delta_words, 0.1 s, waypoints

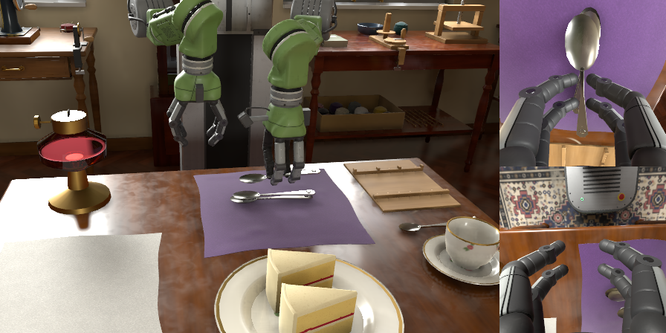R -98 393 962, -3 99 13, 98 0 18, 42, tips 18 -29 147, 18 29 147, -18 29 147, -18 -29 147. L 77 430 862, 0 100 0, -26 0 97, 9, tips 18 11 147, 18 -14 147, -18 -13 146, -18 12 146. Base. Camera 1247, 1 43 90, 100 -3 0

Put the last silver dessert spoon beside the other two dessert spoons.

R right 3 down 3 away 4 tipaway 1 open 1i500500500m500500500r500500500 L left 13 down 28 near 4 cw 4 close 9t500490495i500515494m500513495r500489495 B500500500
